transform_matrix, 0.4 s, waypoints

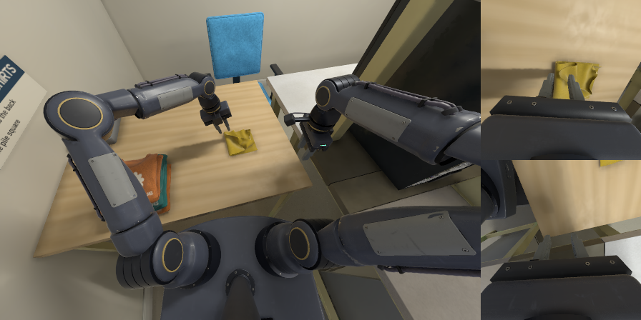R 336 -248 137, 0 0 -100, 100 1 0, 40. L 532 24 60, 4 -24 -97, 16 -96 24, 28. Base. Head -5 58. Camera 41 -6 585, 53 -5 -85, -9 -100 0
right matrix: -0.006 1.000 -0.004 0.336 1.000 0.006 0.004 -0.248 0.004 -0.004 -1.000 0.137; gripper: 0.040
left matrix: 0.986 0.164 0.040 0.532 0.169 -0.957 -0.238 0.024 -0.001 0.241 -0.971 0.060; gripper: 0.028
base: 0.000 0.000 0.000
head: -0.086 1.013

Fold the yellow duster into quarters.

left matrix: 0.986 0.166 0.025 0.531 0.167 -0.977 -0.132 0.015 0.002 0.135 -0.991 0.032
